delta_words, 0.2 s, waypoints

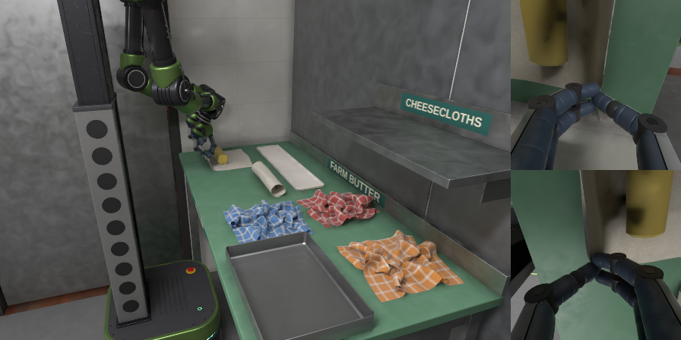R -218 524 1428, 11 99 4, 94 -11 31, 0, tips 0 -5 142, 12 5 145, -12 5 144. L -274 524 1608, 11 99 4, -94 12 -31, 0, tips 0 5 142, 12 -5 144, -12 -5 144. Base. Camera 1393, 0 39 92, 100 1 0

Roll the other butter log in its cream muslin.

R right 17 up 11 away 5 tipright 2t500513493i500489495m500489495 L right 18 up 10 away 6 tipright 2t500487493i500511495m500510496 B500500500
